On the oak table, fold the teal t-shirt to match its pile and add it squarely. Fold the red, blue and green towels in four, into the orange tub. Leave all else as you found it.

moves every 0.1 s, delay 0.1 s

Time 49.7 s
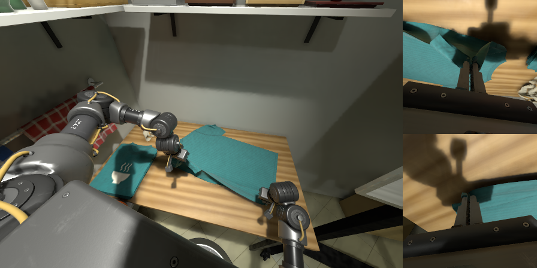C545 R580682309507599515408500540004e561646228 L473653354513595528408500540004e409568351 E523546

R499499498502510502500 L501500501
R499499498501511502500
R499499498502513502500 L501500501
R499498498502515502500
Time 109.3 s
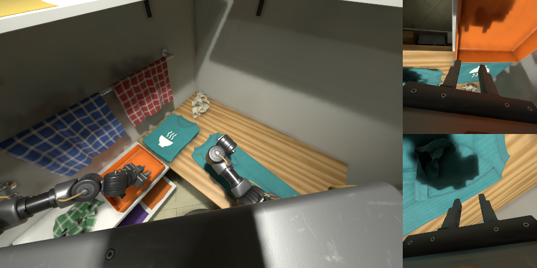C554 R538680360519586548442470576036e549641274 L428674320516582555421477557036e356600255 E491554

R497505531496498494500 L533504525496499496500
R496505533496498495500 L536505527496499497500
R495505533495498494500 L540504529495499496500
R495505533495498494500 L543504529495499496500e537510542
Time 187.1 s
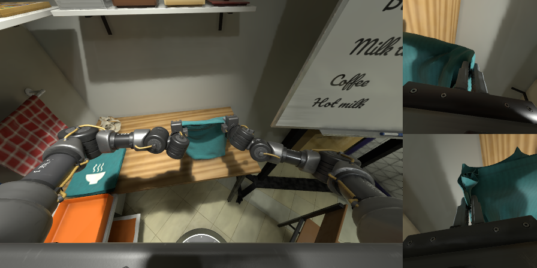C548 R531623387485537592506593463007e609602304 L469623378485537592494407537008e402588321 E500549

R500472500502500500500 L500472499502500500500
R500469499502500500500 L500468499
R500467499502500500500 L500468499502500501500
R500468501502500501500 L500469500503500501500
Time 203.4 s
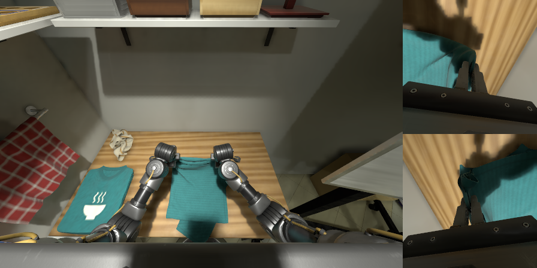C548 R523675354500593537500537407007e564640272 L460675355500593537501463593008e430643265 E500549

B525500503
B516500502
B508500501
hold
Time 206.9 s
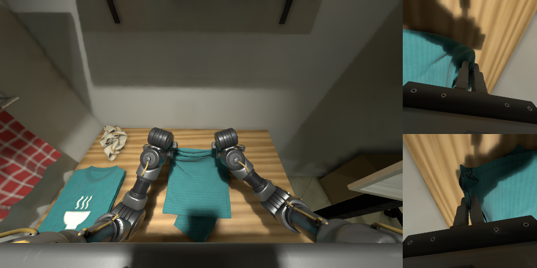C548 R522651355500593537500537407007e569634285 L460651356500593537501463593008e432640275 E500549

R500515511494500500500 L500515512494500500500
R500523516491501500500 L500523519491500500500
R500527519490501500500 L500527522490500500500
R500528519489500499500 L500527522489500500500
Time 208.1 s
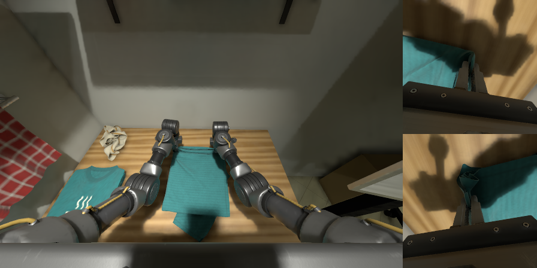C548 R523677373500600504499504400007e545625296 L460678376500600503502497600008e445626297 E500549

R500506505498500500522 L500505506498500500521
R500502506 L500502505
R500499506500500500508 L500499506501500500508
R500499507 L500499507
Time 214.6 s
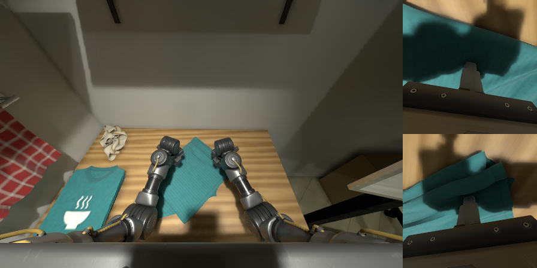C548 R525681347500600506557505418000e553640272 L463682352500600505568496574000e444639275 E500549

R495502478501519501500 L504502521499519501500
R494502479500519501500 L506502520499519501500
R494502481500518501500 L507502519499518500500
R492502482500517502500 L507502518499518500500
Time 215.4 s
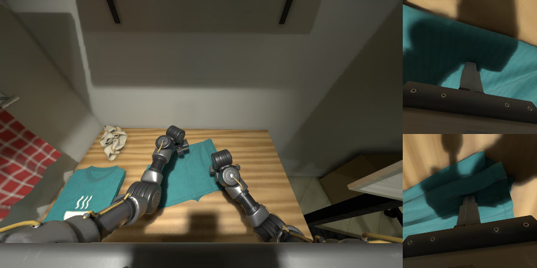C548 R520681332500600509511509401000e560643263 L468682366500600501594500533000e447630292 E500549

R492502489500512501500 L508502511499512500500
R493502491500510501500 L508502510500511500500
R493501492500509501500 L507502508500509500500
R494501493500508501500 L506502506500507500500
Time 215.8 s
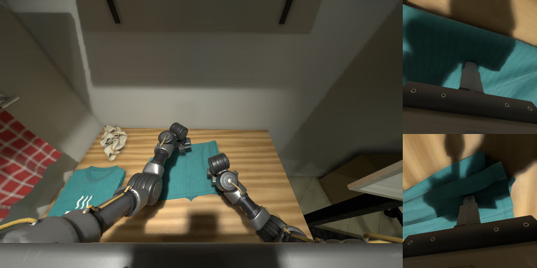C548 R517681328501599510494510401000e562644262 L471682371500600501599500517000e447625298 E500549

R495502495500506501500 L505502505500506500500
R496502497500504501500 L503502503500504500500
L502502502500503500500
R499501498
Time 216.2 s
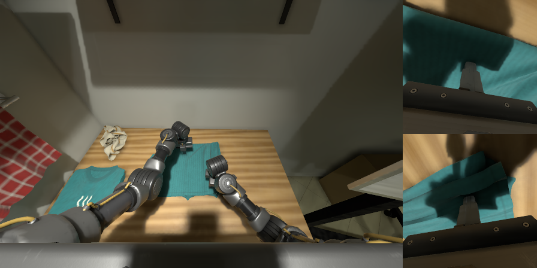C548 R515681326500599511486511402000e562644262 L473682372500600500600500509000e448623301 E500549

L501502501
hold
R500502499500501500500
hold
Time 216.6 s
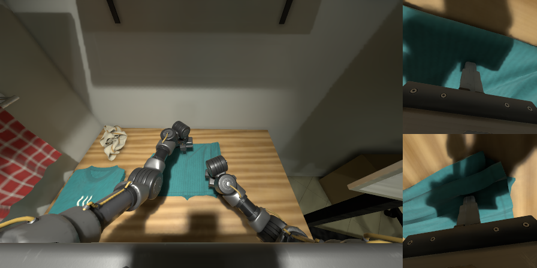C548 R515681326500599511485511402000e562644262 L473682373500600500600500507000e448622301 E500549

hold
hold
R500502500499500500500 B497500500
B488500500
B476500500
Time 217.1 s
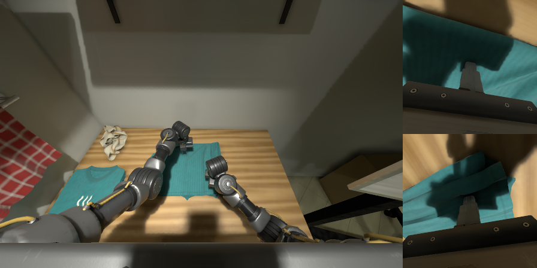C548 R515681326500599511485511402000e563644262 L473682372500600500600500507000e448622301 E500549

R500501495 B464500499
B454500499
B446500499
B440500498
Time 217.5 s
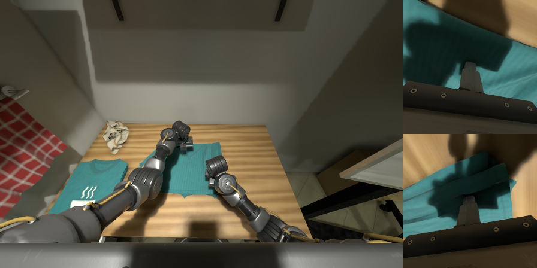C548 R515681326500599511485511402000e562644262 L473682373500600501600500507000e448622301 E500549

B437500498
B437500498
L499502499499500500500 B440500498
B445500498
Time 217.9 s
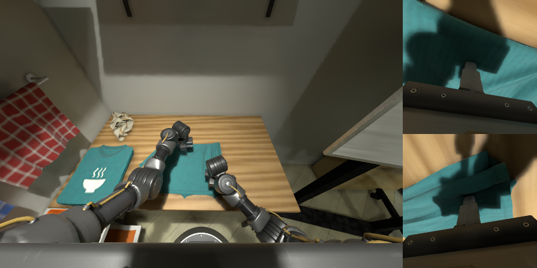C548 R515681326500599511485511402000e562644262 L473682373500600501600500507000e448622301 E500549

B453500499
B463500499
B474500500
B487500500
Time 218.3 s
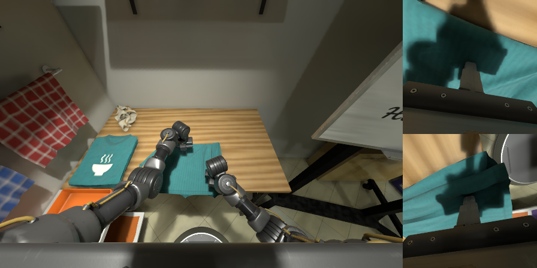C548 R515681326500599511485511402000e562644263 L473682373500600500600500507000e448622302 E500549

hold
hold
hold
hold
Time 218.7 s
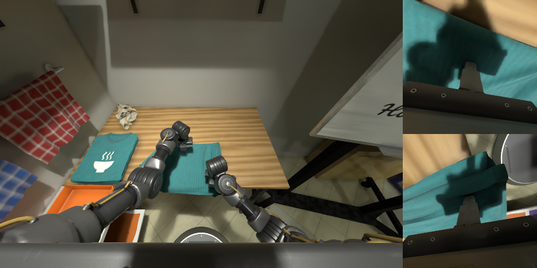C548 R515681325500599511485510402000e562644262 L473682373500600500600500507000e448622301 E500549

hold
hold
R500500501 L500501501
hold
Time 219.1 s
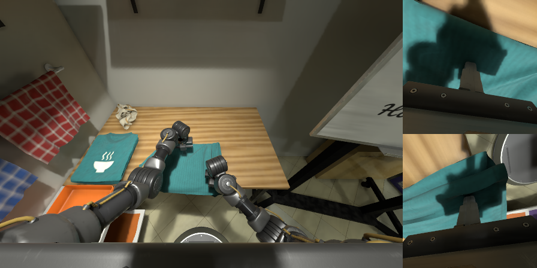C548 R515681326500599510485510402000e562644262 L473682373500600500600500507000e448622301 E500549

hold
hold
R500501500
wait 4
R500490500 L500490500
R500479501 L500479500
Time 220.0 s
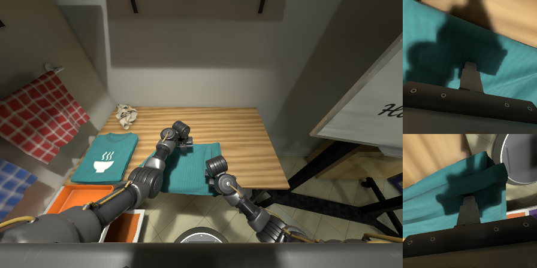C548 R515681325500599510485510402000e562644262 L473682373500600500600500507000e448622301 E500549

R500473501 L500472501
R500474500 L500474500
R500483499 L500483499
hold
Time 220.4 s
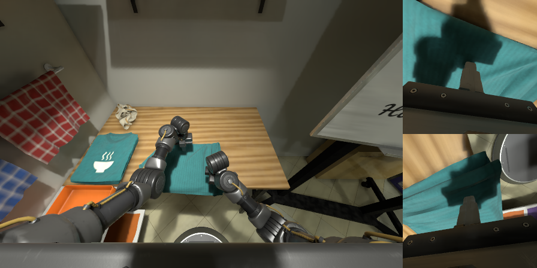C548 R515672325500599511485510402000e563643265 L473673373500600500600500507000e451622300 E500549

L500499500
hold
hold
hold
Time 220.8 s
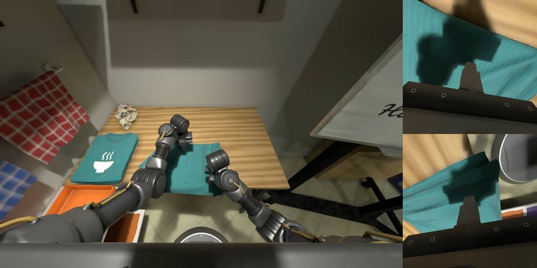C548 R515670325500599510485510402000e563642266 L473671372500600500600500507000e451622300 E500549

B499500500
B492500500
B479500500
B465500499
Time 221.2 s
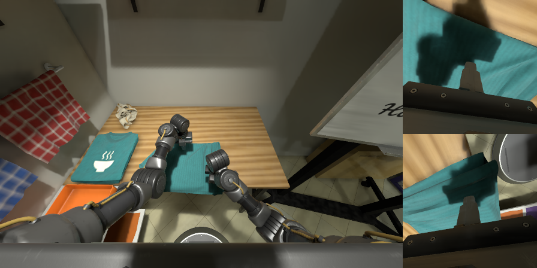C548 R515670325500600510485510402000e563642266 L473672372500600499600500507000e451622300 E500549

B453500499
B446500500
B444500500
B448500499
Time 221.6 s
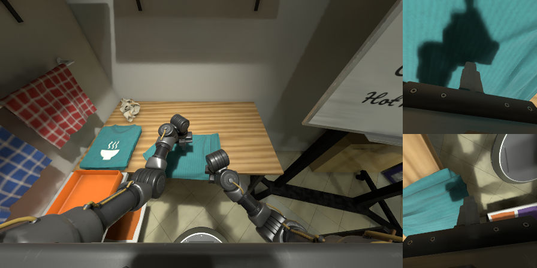C548 R515670326500599510485510402000e563642270 L473671373500600500600500507000e451622304 E500549

B455500499
B467500500
B483500500
hold
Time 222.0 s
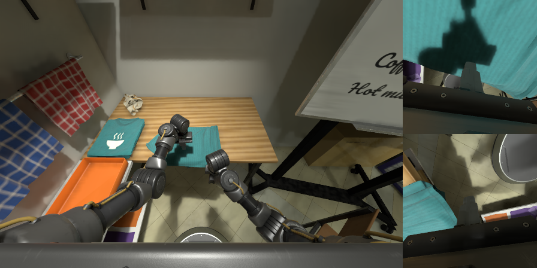C548 R515669326500599511485511402000e563643269 L473670373500600500600500507000e451622303 E500549

hold
hold
hold
hold
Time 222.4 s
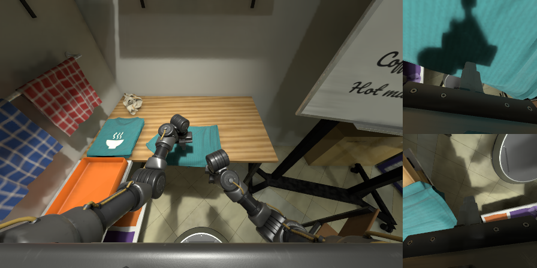C548 R515670325500599510485510402000e563642265 L473671372500600500600500507000e451622299 E500549

hold
hold
R500501501500500500510 L500501501500499500510
R501500500502499500506 L497500497502497499506
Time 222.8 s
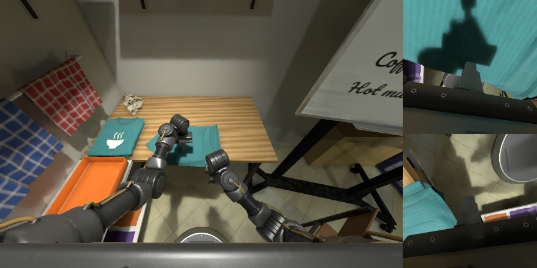C548 R515670325500599510485510402000e563642266 L473671372500600500600500507000e451622300 E500549

R502499500504499501509 L494499492504493498509
R503499500506498502500 L490499488506489497500
R504500501507497502510 L488500486508486496505
R505502501508497502500 L486501485509485495500
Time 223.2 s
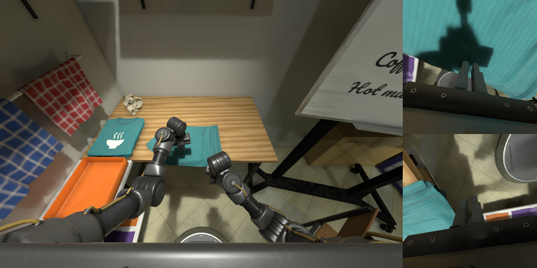C548 R516670326499599516486516402012e565643265 L470671370503600506598496518012e451626295 E500549

R505502502508497502505 L486500485509484495505
R505501502508497502500 L485499485509484496500
R505501502508497503504 L485499485509484496505
R504502502508497503500 L486500485508485496500
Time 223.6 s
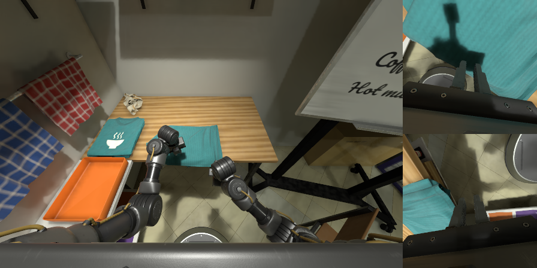C548 R518670326495596527490526404021e571644261 L464671363506598520591486538021e448635282 E500549

R504502503508497502505 L486500486508485495504
R505503503508498502500 L486500487509484495500
R505503503508498502504 L486500487509484496505
R504503503508497503500 L485500487509484496500
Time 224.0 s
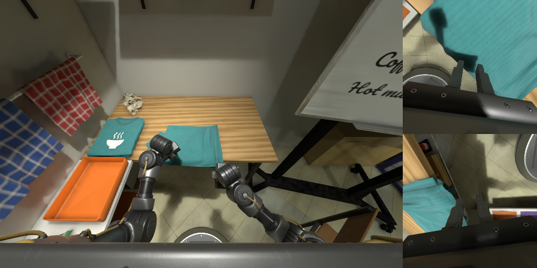C548 R520671328491592537492536407030e577644257 L459670358507594533580475555030e444641270 E500549

R504502503508497502505 L485499487509485495505
R504503503508497502500 L485499487509485495500
R505503504509497502505 L485499487509485495504
R505503503508497503500 L485499488509485496500
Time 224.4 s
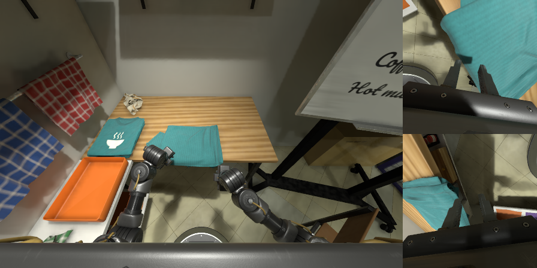C548 R521672329487587547495546412040e583644253 L452670353504589546564463567040e433645258 E500549

R504503503508497503503 L485499488509485495503
R503503503510497503500 L485500488510486493500
R504504504512496502503 L487502489511489491503e446488484
R506504506513496502500 L488504489512490490500e448485485
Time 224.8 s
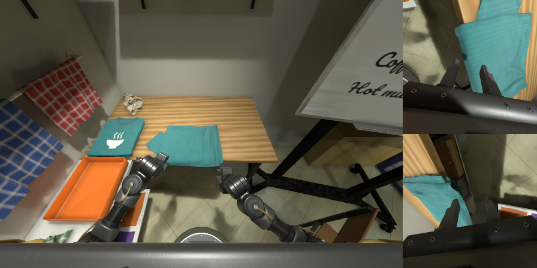C548 R523674330481580557497557418046e589643249 L447670348501582558546449572046e411643252 E500549

R505505506512496503503 L489506489512491490503e456485485
R504506506512496503500 L486508488512491490500e467487481
R503506506512496503503 L485510489512491490503e484494475
R504506507513496503500 L485512489512490490500e495498470
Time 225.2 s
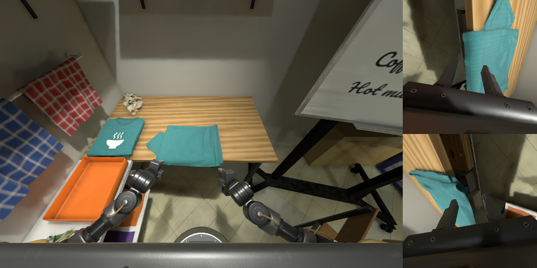C548 R525676333475569568499570429052e597640247 L441672344503571570529432567052e393637245 E500549

R505507507513496503503 L486513490513490490503
R505508507513496502500 L486513490513490490500
R504508507512496502500 L487514490512491491500
R503506506510497502500 L489512492510492492500
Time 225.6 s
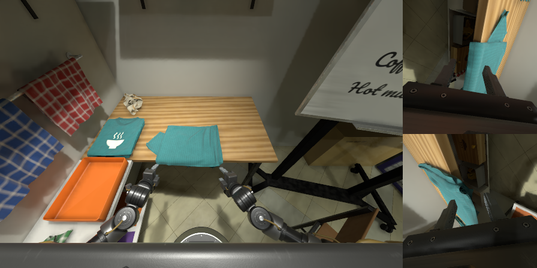C548 R526679336469555578500582443055e601639244 L435678340502557582509418557055e391637234 E500549

R503504504507498502500 L492508495507495495500
R502502502 L495504497504497497500
hold
L500500500
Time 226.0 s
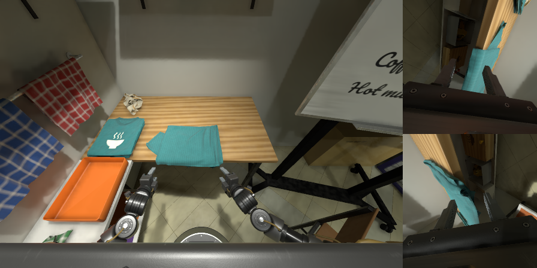C548 R527680337466547581500586449055e602638243 L433681338500550587500413550055e393637228 E500549

hold
hold
R499500502503500498500 L500501503500500501503
R498501504507501496497 L500502507501500500500
R497501506510503494500 L500503511502500500500
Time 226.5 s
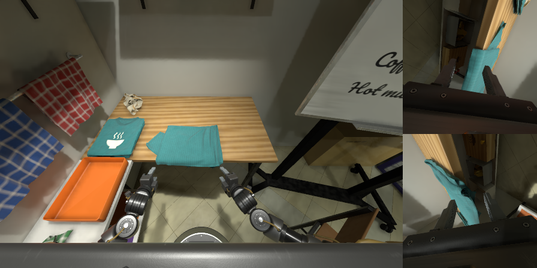C548 R527680338467546582501588452055e602639244 L433681338500550587500413550055e393637228 E500549

R497500507512504492500 L500503513502500500503
R497500507513504491497 L501504514502500500500
R497500507513504491495 L501504514502500500500
R497500507513505491500 L501504514503500500500
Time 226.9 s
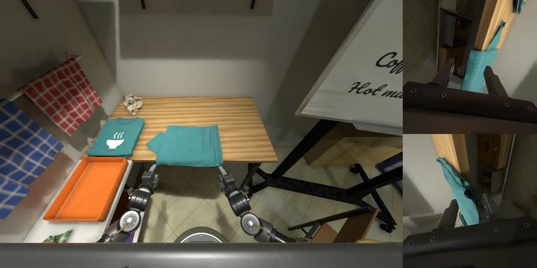C548 R526681341475535590509594467047e594642242 L433682344500547588500412547060e395638231 E500549

R496500507513505491497 L500504514
R496500507513504491500 L500504514502500500500
R496500507514504492497 L500503515503500500504
R497500507513504492500 L501504514
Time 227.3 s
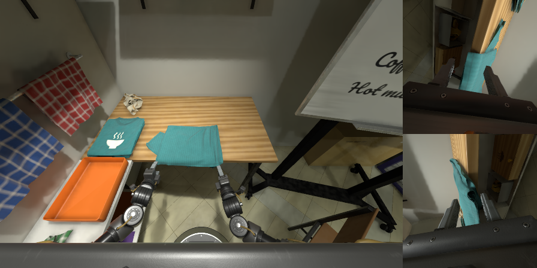C548 R525681344484520597520597483041e583645242 L433684349500544590500410544060e397640236 E500549

R497500506513504492500 L501504514502500500500
R497499505510503493500 L500503511502500500500
R497499503507503495500 L500502508
R499499502504502497500
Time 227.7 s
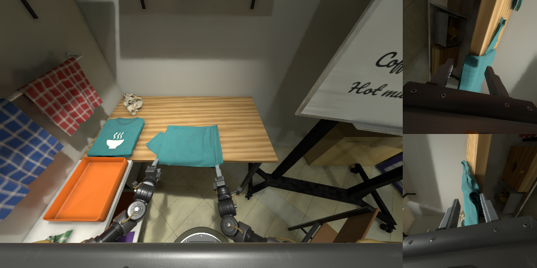C548 R523681346490506599529596497041e574646243 L433685354500541591500409541064e400640239 E500549

hold
hold
L500500500
hold
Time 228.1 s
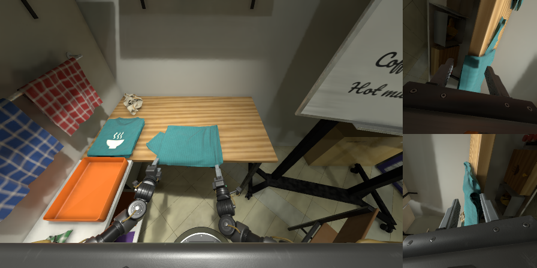C548 R523680346492504600531595499041e571646244 L433685355500541591500409541064e400641240 E500549

R499500501 L500500501
R499500503 L500500503
R499500507 L500500506
R500500509 L500500509
R500501511 L500500511
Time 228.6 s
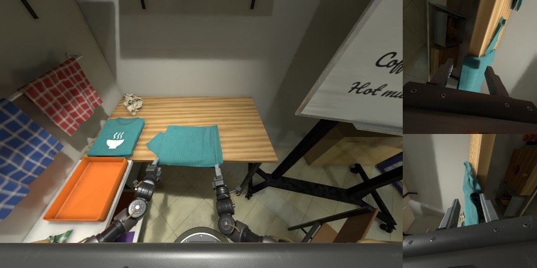C548 R523680348492504600531595499041e570646245 L433686356500541591500409541064e400641241 E500549

R499501511 L500500512
R499500510 L500500510
R499500507 L500499507
R500500504 L500499505
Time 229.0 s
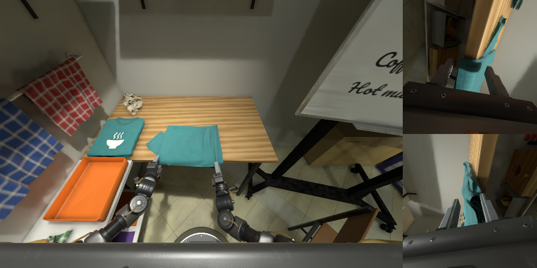C548 R523681352492504600531595499041e569646248 L433686361500541591500409541064e401641245 E500549

R500500502 L500500502
hold
hold
hold
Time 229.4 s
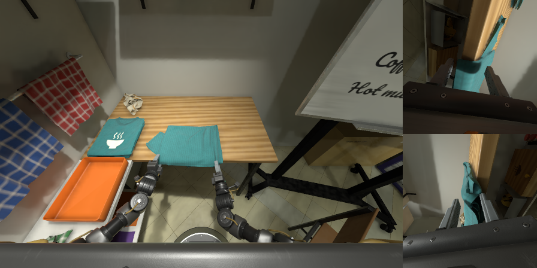C548 R523681353492504600531595499041e568646249 L433685362500541591500409541064e401641246 E500549

R500500500500500500497 L500497499500500500494
L500494499500500500483
R501501500500500500491 L500493499
R501502500500500500486 L500493499500500500486
R501503500 L500494498
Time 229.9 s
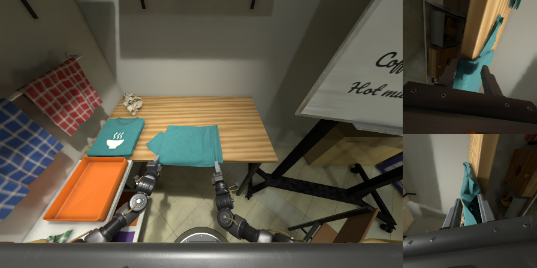C548 R523681353492504600531595499032e568646249 L433684362500541591500409541047e401641246 E500549

R501503500500500500490 L500495497501500500486
R501504500500500500490 L500496497
R501504499500500500494 L500498497500500500490
R501504499 L500501497
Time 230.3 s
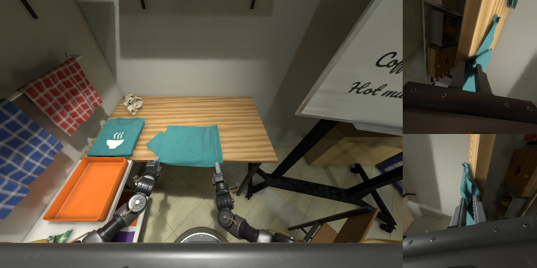C548 R523682353492504600531595499014e568646249 L433682361500541591500409541020e400640244 E500549

R502504500500500500495 L500503497500500500495
R501504500 L500503498500500500495
R501503500 L500503498
hold
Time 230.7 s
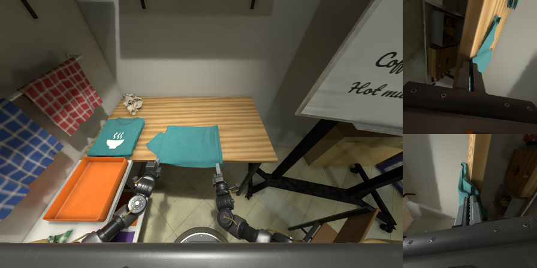C548 R524684353492503600531595499003e567646249 L433682360500541591500409541005e400640244 E500549

hold
L501500500500500500490
hold
hold
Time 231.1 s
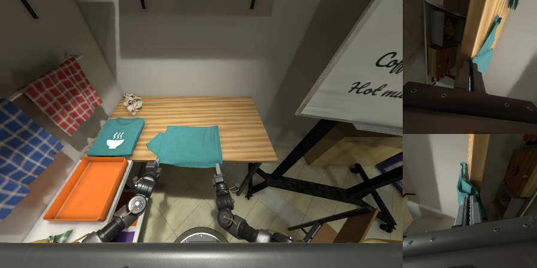C548 R524684353492503600531595499003e567646249 L433683359500541591500409541005e400641243 E500549

hold
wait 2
R500495500497500501500 L500495500498500500500
R501489501493501503500 L500488501496500500500
R501482502490502505500 L500481502495500500500
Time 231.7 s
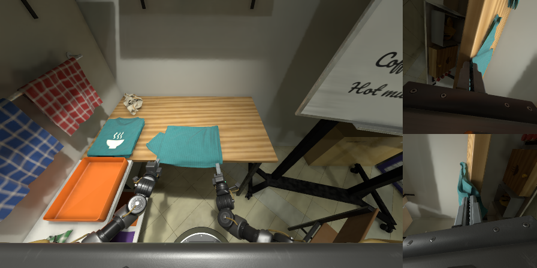C548 R524683353492506599530595497003e568646249 L433682359500542591500409542004e400640243 E500549

R500478502488502506500 L500477502494500500500
R501475503486502507500 L500475503493500500500
R501475504486502507500 L500474505493500500500
R501476505486502505500 L501476506493500500500
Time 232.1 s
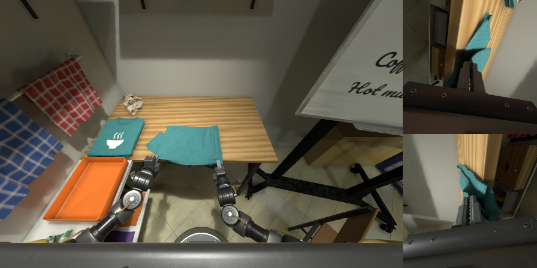C548 R524674354493523597521595479003e575646248 L433672360500550587500413550004e396639246 E500549

R501477505486503504500 L501478506492500500500
R502478507485503503500 L501478506491500500500
R501478509485504503500 L501478507491500500500
R501477511485504503500e485498523 L501478508491501500500
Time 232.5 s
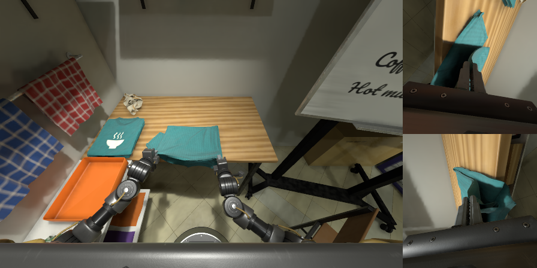C548 R525665356495541591515590460003e575645250 L434663363500559581500419559004e394637251 E500549

R502478512485504503500 L502479509491501500500
R502478515485504502500 L502479510490500500500
R502479516485504502500 L502479512491500500500
R502479518484504502500 L501480512491500500500
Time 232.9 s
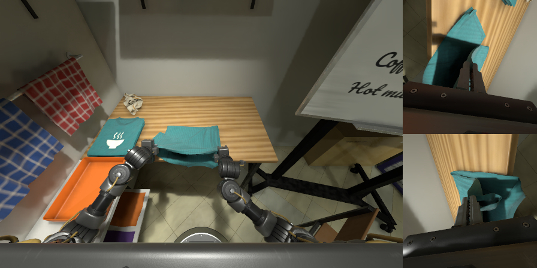C548 R526656362498559581509581442003e569644260 L435654367500568573500427568004e398637260 E500549

R501479519484504502500e484475565 L502482512490500500500
R499480520485504503500e514459582 L503483512490500500500
R502482521486504502500e530454578 L504485512491500500500
R506485519487504501500e524463554 L504486511492500501500
